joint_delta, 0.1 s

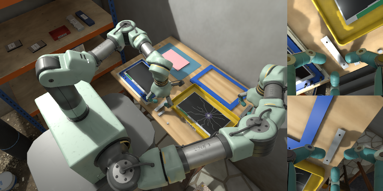R joints 99 28 -110 56 -103 96 -94, 642 -270 853, 1 2 -100, 0 -100 -2, 38, tips 0 -27 133, 23 13 133, -23 13 132. L joints 90 18 -88 121 -125 111 -23, 371 21 854, 0 -2 -100, 1 -100 2, 38, tips 0 28 132, 23 -13 132, -23 -14 133. Torso joints 258. Base. Camera 32 -373 1644, 30 49 -82, 79 -61 -8

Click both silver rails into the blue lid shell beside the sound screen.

R494496500492503499481501t500501500i500500500m500501500 L494501497501494498508499t500499500i500500500m500500500
